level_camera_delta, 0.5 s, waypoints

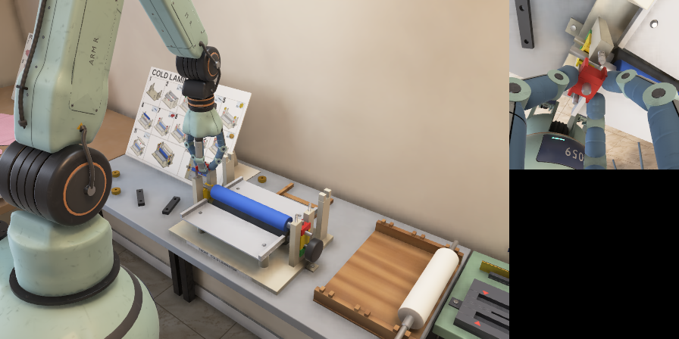R -121 493 895, 0 100 1, 78 1 -63, 20, tips 0 -23 148, 12 9 148, -12 9 148. Base. Camera 644, 0 49 87, 100 0 0

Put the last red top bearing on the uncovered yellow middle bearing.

R500511500500500500486t500515494i495490496m505490496 B500500500
